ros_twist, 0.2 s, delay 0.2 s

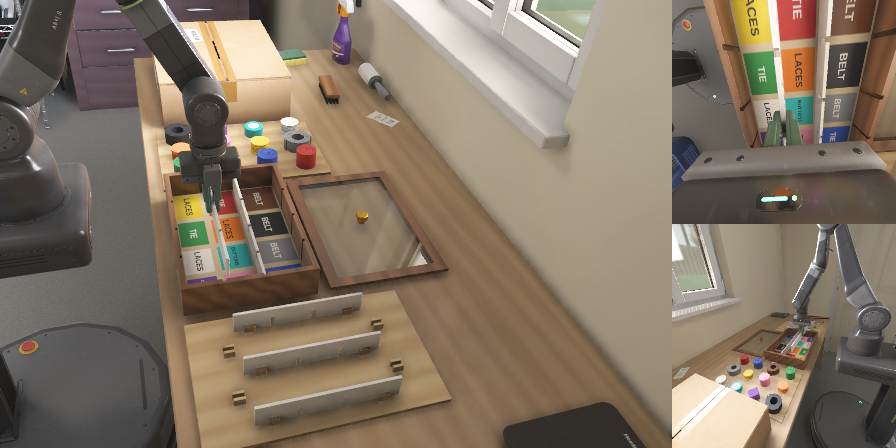R 409 -81 122, 1 0 -100, 100 -1 1, 5. Base. Camera 290 -1059 853, 29 73 -62, 95 -31 8

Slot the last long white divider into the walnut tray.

twist: {linear: {x: -0.002, y: 0.004, z: -0.011}, angular: {x: 0.00, y: 0.00, z: 0.00}}
gripper: {position: 0.000}
cmd_vel: {linear: {x: 0.000, y: 0.000}, angular: {z: 0.00}}
